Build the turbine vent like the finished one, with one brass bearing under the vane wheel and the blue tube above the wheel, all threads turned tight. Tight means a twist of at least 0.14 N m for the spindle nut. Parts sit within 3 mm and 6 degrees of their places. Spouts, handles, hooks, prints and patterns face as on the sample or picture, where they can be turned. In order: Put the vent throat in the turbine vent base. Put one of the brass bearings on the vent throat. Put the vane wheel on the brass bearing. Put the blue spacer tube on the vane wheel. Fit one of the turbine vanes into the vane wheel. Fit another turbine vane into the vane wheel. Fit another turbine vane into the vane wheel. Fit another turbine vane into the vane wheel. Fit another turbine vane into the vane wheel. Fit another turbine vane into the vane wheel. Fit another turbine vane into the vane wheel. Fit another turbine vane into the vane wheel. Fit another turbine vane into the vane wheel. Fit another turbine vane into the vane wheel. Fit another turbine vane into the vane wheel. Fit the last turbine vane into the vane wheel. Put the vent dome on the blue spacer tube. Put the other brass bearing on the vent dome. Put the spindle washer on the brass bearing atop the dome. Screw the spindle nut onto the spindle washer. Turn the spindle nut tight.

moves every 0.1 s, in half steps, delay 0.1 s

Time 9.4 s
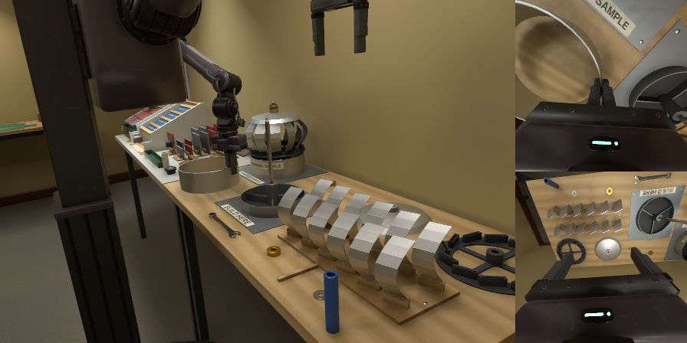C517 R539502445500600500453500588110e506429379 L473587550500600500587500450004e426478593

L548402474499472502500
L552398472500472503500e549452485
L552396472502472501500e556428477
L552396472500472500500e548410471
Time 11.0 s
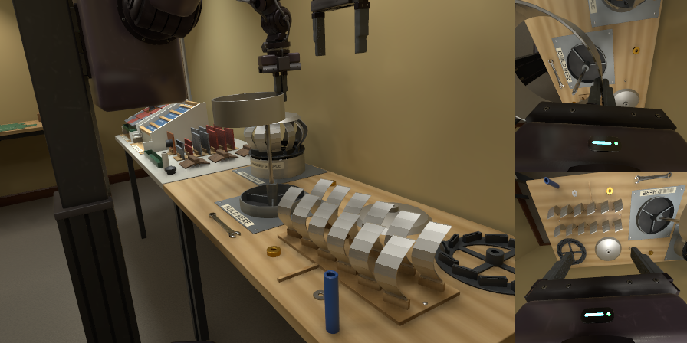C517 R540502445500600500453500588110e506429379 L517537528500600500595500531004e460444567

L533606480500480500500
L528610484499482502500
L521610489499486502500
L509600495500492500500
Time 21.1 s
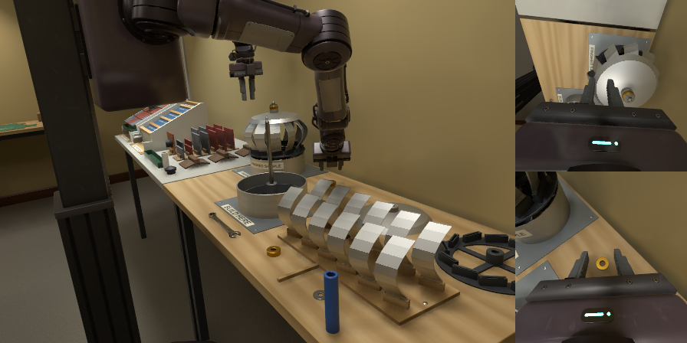C517 R552591550509569571599500487047e532495442 L488536599500600500588500547022e417446589

R500502497
R498508496
R496520495
R498534496
R497540498500498500500
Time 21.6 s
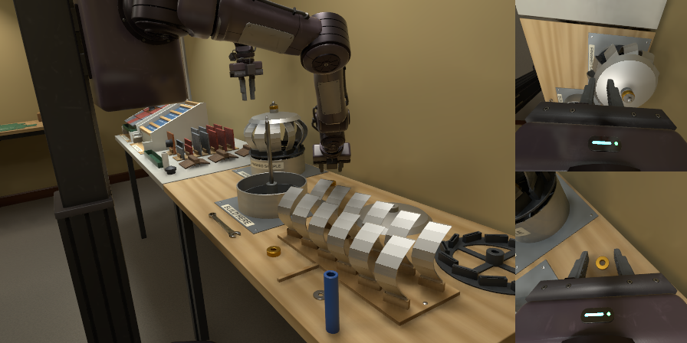C517 R552595549509570571599500487047e530498443 L488536599500600500589500547022e417446589

R497538498
R498528496
R498516496
R500508497 L498498496
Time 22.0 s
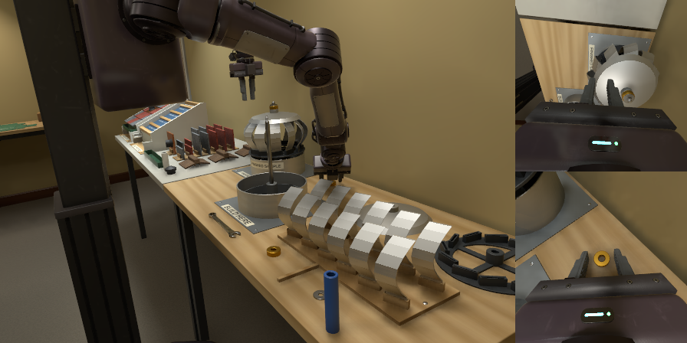C517 R552603550508570571599500488047e528503446 L488536600500600499589500547022e417446589

R500502497
hold
hold
R500498497500500500473
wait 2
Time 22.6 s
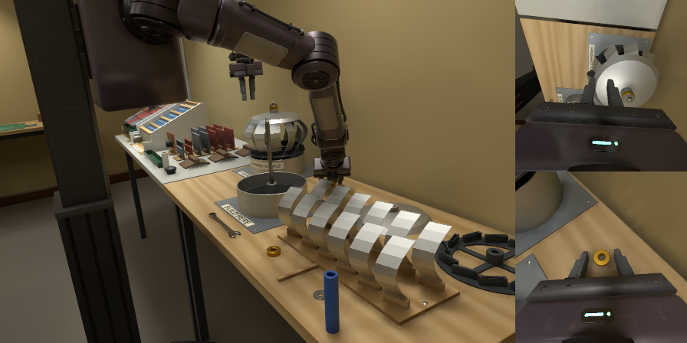C517 R552604549509570571599500488047e527504446 L488536599500600499589500547022e417446589

hold
hold
hold
hold
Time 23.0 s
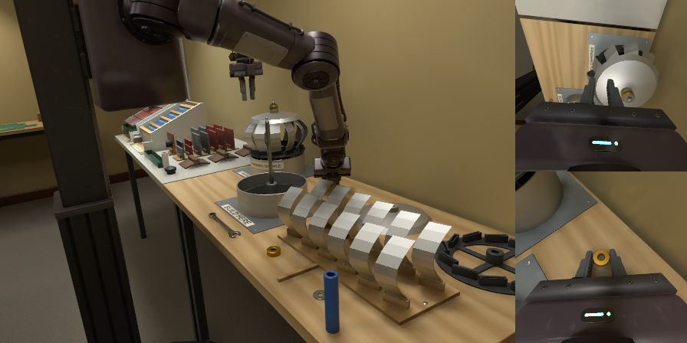C517 R552604549509570571599500488030e527504446 L488536599500600499589500547022e417446589

hold
R498484496
R495468496
R484442488
R470422477
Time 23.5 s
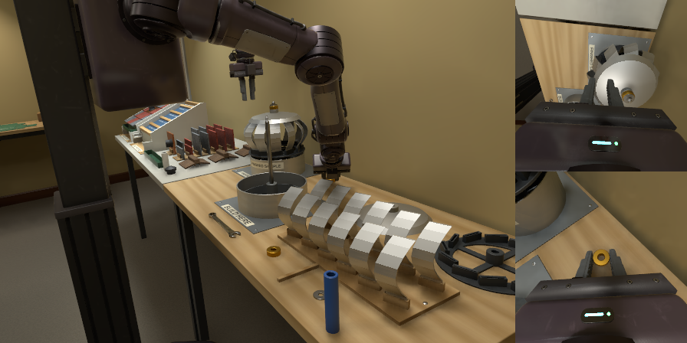C517 R550597549509570571599500488030e531499442 L488536600500600499589501547022e417446589

R459404465
R449394461
R445390460
R442390460
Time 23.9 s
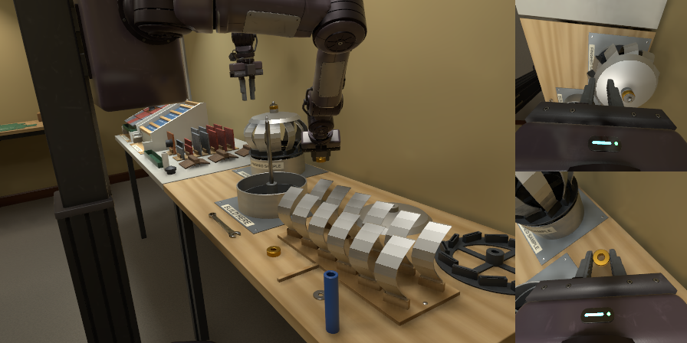C517 R540575541509570571599500488030e537483428 L488536599500600499589501547022e417446589

R444392462e508434448
R445392460e501432453
R440398453
R432404450500502500500
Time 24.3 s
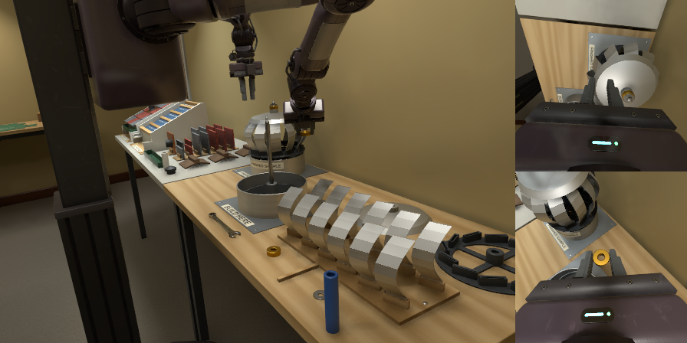C517 R528552532509570571599500488030e538469416 L488536599500600499588501547022e417446590

R424412444
R418426439
R420444440e487468467
R426460448e490472474
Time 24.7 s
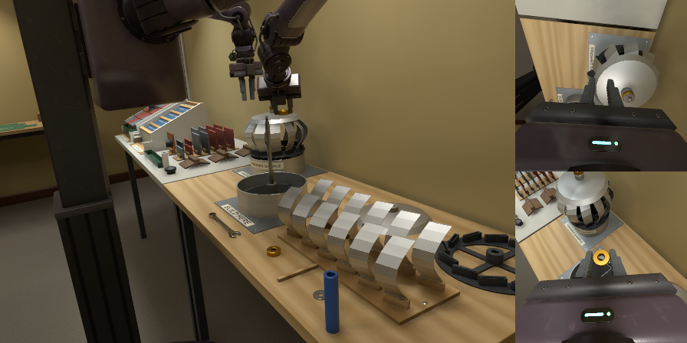C517 R511535519510569571599499487030e535460406 L488536599500600499589500547022e417446590

R448476462
R468486476
R484494488
hold
